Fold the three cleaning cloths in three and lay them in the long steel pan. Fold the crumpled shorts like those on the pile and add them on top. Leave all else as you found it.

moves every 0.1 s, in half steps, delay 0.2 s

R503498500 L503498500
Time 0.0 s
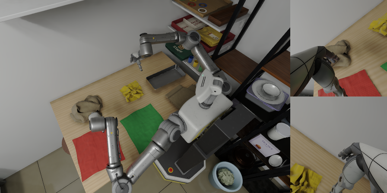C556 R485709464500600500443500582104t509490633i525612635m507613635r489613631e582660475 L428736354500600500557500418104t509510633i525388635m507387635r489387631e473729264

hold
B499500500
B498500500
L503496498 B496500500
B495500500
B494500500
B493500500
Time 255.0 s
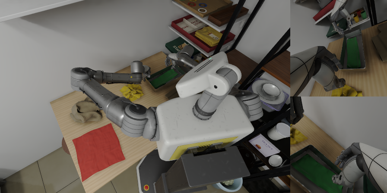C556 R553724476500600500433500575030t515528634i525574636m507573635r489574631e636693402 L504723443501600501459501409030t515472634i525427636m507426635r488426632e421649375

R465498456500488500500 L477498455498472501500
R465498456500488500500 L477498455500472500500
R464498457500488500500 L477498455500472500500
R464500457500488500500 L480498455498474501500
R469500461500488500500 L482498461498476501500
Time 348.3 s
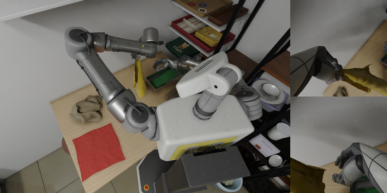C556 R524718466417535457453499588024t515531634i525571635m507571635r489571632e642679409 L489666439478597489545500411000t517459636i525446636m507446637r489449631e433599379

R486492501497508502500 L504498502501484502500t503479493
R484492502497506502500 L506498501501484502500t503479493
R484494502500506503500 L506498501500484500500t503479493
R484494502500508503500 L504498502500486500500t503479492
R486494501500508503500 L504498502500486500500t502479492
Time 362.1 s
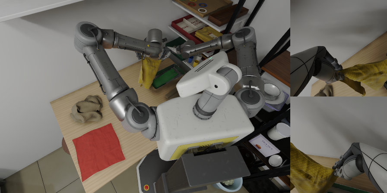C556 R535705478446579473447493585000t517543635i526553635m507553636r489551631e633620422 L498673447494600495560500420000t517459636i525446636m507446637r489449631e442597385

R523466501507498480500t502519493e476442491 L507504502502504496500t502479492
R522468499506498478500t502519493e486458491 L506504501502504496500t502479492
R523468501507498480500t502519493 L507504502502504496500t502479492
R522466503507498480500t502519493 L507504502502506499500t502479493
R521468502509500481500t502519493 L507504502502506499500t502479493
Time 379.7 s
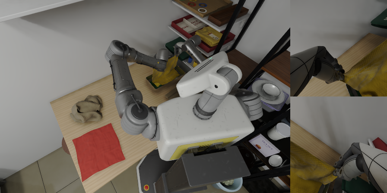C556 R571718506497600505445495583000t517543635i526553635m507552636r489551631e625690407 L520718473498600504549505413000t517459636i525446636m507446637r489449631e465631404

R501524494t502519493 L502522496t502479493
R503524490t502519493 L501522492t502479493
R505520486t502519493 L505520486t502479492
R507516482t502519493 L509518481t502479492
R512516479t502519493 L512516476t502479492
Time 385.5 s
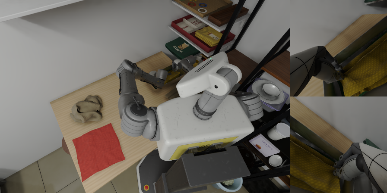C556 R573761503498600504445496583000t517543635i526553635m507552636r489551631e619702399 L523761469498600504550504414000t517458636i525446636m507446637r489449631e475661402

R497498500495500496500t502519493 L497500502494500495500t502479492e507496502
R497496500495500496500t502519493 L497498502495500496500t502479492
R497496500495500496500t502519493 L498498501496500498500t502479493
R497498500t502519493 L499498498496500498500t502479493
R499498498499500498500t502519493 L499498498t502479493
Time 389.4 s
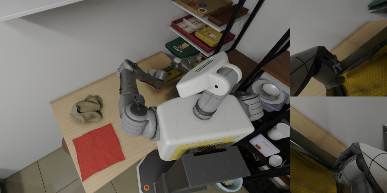C556 R570757507490598515446482582016t516534634i525567636m507566636r489567631e619703397 L520757474491598516549518415017t516466634i525433636m507433635r488433632e476661403

R498486501 L497488502504500502500
R497486500501500502500 L497486500e505492504
R497486500501500502500 L499486498
R498486497 L499484498
R499484498 L498486497
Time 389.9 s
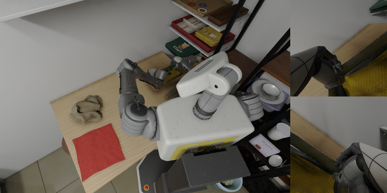C556 R570755508489598517447479582017t516534634i525567636m507567636r489567631e620704397 L519755475489598519549521415017t516466634i525433636m507433635r488433632e476660403

R499486498 L498486497
R498484497 L499488498
R499486496 L499486498
R500486497 L499486498
R499486498 L500486497
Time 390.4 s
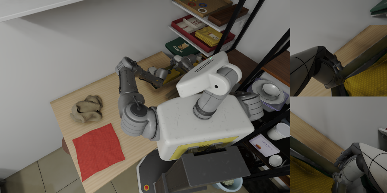C556 R569751509488598518447479582017t516534634i525567636m507567636r489567631e620703397 L519752475489598519549521415017t516466634i525433636m507433635r488433632e475657403

R498484497 L500486497
R499484496 L498484497
R501486494499500498500 L498486497
R500486497 L499486496499500498500
R500486497499500498500 L502488496
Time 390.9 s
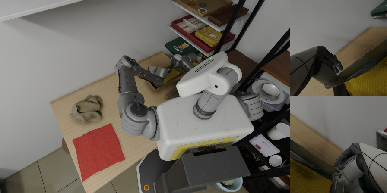C556 R569748508488598518447479582017t516534634i525567636m507567636r489567631e621703397 L519748475489598519549521415017t516466634i525433636m507433635r488433632e474655404

R499486496499500498500 L500486497497500500500e501488502
R499486496499500498500 L499486496497500500500e502486503
R499484496497500500500 L499484496498500497500
R501486494496500498500 L499486496498500497500
R501486494 L500486497496500498500
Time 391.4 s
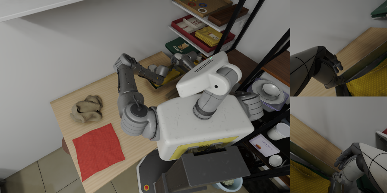C556 R570745508490598517446481582017t516534634i525567636m507567636r489567631e622702398 L519745475490598517549520415017t516466634i525433636m507433635r488433632e473652404

R499486496498500497500 L500486497
R501484494496500498500 L501486494496500498500
R501486494496500498500 L501488494496500498500
R499490496
L499496498
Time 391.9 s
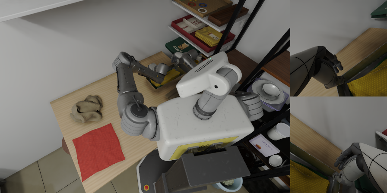C556 R570743507491599514446484583017t516534634i525567636m507567636r489567631e623701399 L520743474492599515549517415017t516466634i525433636m507433635r488433632e472649404

hold
hold
R498500491499500498500i500497500m500497500r500498500 L489488496499506498500t500498500i500502500m500502500r500502500
R495504484t501504501i500494500m500494500r500496500 L477478492499512498500t500496499i499503499
R488508474498498497500i500494500r500496500 L464468492496518498500t500499500i500502500
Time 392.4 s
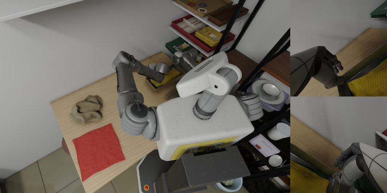C556 R570741507492599512446485583017t516534634i525567636m507567636r489567631e623701400 L520741474493599513549515414017t516466634i525433636m507433635r488433632e472648404

R483512467496498498500t501504500i500493499m500494499r500495500 L459464488493524498500t500499500e443460487
R482516461496500498500t501506500i500493500m500494500r500495500 L455462489492526496500e441452484
R479520458496500498500m500494500r500495500 L455462489492528496500
R473522453495500496500t501505500r500495500 L453466490490530497500
R466526448494500495500t501504500i499498499m500499500r500496500 L452470488490532497500
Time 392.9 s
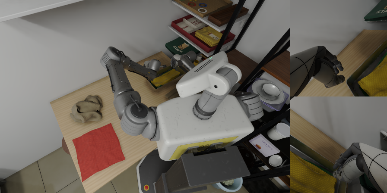C556 R567745500494599510446489583001t517540635i525557636m507558636r489560631e623704396 L511733472497600509532510406012t516463634i525435636m506435635r488435632e458639401

R461528447494500495500t500505498i499496498m500498499 L455474489490532497500
R460532450495500496500t501510496i499494497m500497498 L460476490490528497500
R470534463t501510496 L474484495492518499500
R479538475t500503499i499498499m500499500 L488492497496508501500e499486498
R488536491 L499498498e508492504
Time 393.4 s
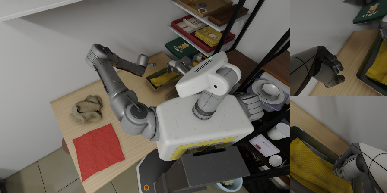C556 R558753487498600505445495584000t518545634i525555635m507554635r489555631e619710390 L499727469500600501506501400012t516463634i525435636m506435635r488435632e444629394

R493532498 L502498499500500500500
R497518500t500503499
hold
R500498497500500500500
hold
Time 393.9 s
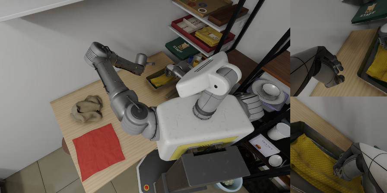C556 R555761486497600505445495583000t518544634i525555635m507554635r489555631e616713387 L499727469500600500504500400012t516463634i525435636m506435635r488435632e443627394

R502498499
hold
R503498500 L502498499
R504498499 L503498498
hold
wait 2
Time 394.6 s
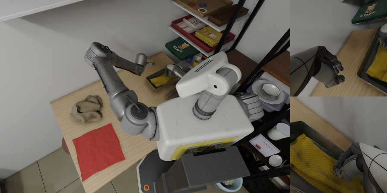C556 R556761486498600504445495583000t518544634i525555635m507554635r489555631e616713387 L499726469500600500504500400012t516463634i525435636m506435635r488435632e443627394

R499498498
R497498502
R495498504
R495498506
R493498508
R493498508
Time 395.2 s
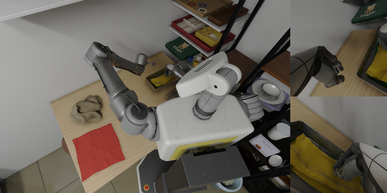C556 R555761487498600504445495584000t518544634i525555635m507554635r489555631e616712388 L499726469500600500504500400012t516463634i525435636m506435635r488435632e443627394

R492500506
R492500506
R493500508
R493498508501500502500
R495500506t500505498i499494498m499498499r500496500
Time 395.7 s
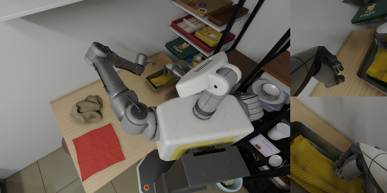C556 R553761489498600504445495584000t518544634i525555635m507554635r489555631e613711390 L499726469500600500504500400012t516463634i525435636m506435635r488435632e443627394

R495500506504500502500t501511496i498490497m499496498
R495500506505500504500t501515495i498488497m499495498
R496500505505500504500t501515495m500496498
R498500504t501515495
Rt501515494
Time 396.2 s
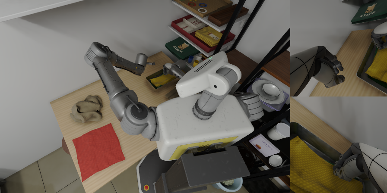C556 R552762492496600506445492583000t518545634i525554636m506552635r489551631e611710391 L499726469500600500504500400012t516463634i525435636m506435635r488435632e443627394

R500498500501500502500t501515494
R500498497t501515494
Rt501515494
Rt501515494
Rt501515494
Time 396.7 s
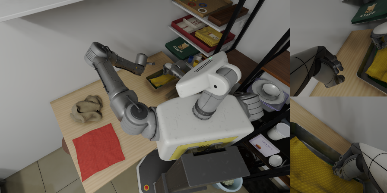C556 R551762493494600508445490583000t518545634i526552635m506552634r489551631e611710391 L499726469500600500504500400012t516463634i525435636m506435635r488435632e443627394

Rt501515494
Rt501515494
Rt501515494
Rt501515494
Rt501515494
Rt501515494
Rt501515494
Rt501515494
Rt501515494
Rt501515494
Rt501515494
Rt501515494
Rt501515494
Rt501515494
Rt501515494
Rt501515494
Rt501515494
Rt501515494
Rt501515494
Rt501515494
Rt501515494
R502500499t501515494
R502502499t501515494
R500502497t501515494
R500504497t501515494
R500504497t501515494
R500504500502500499500t501515494
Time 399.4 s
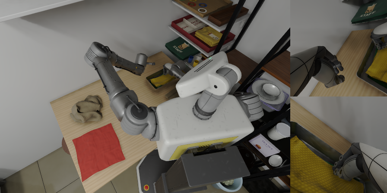C556 R551763493494600508445490583000t518545634i526552635m506552634r489551631e611710391 L499726469500600500504500400012t516463634i525435636m506435635r488435632e443627394

Rt501515494
R500500497t501515494
Rt501515494
Rt501515494
Rt501515494
Rt501515494
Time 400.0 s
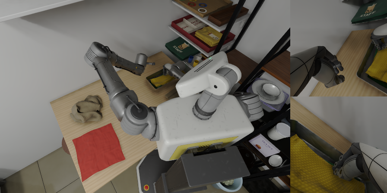C556 R551764493495600509445490583000t518545634i526552635m506552634r489551631e610710391 L499726469500600500504500400012t516463634i525435636m506435635r488435632e443627394

Rt501515494
Rt501515494
R500498497t501515494
Rt501515494
Rt501515494
R500498497t501515494
Rt501515494
R500496497t501515495
R500486497t501510496i498496498m500501499r500503500
R502474496t499499499i499505500m500507500r500508500
R502462496t499493500i500512501m500512501r500510500
R502452496t499493501i500510501r500508500
R504444495498502501500t499494501i500509500r500507500
R504442489498506501500i500504499
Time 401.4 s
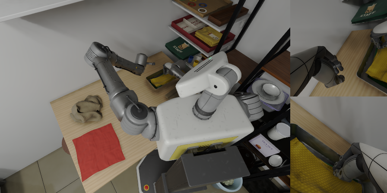C556 R551760492495599509445490583000t517542634i525556636m506559634r489558631e611710391 L499726469500600500504500400012t516463634i525435636m506435635r488435632e443627394

R506442481497514500500
R507442472495522496500
R506444468493526498500
R505448466493526498500
R508454467495526496500
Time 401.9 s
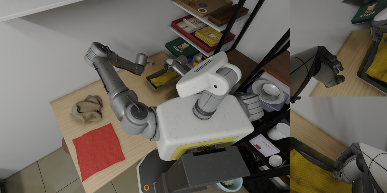C556 R552747490495600508451491587012t516536635i525564635m506564635r489565631e613711390 L499726469500600500504500400012t516463634i525435636m506435635r488435632e443627394

R509456468495526496500
R506458468494526499500e495496504 L502498499
R503460468494526499500e504490512
R505464469496526498500e497492510
R503470470496524498500e486498505
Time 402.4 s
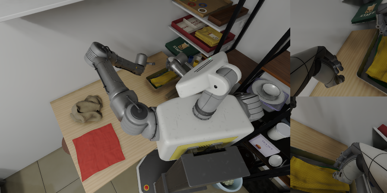C556 R554733481498600503475497597012t516536635i525564635m506564635r489565631e611713387 L499726469500600500504500400012t516463634i525435636m506435635r488435632e444627394

R501478474496520498500e488496504
R500484480497516500500e496494508
R502490489
R502496496
hold
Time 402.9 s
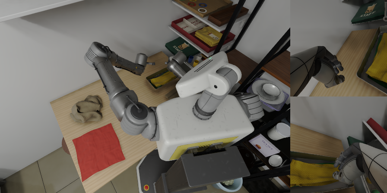C556 R555727474500600501493499600012t516536635i525564635m506564635r489565631e611712388 L499726469500600500504500400012t516463634i525435636m506435635r488435632e444626394

hold
hold
Le485532493
Le469566485
Le467582479
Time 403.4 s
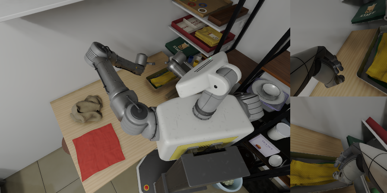C556 R555726474499600500496500600012t516536635i525564635m506564635r489565631e611712388 L499726470500600500504500400012t516463634i525435636m506435635r488435632e444627394

Le473590477
Le481592477
Le487598475
Le494596475
Le501594474
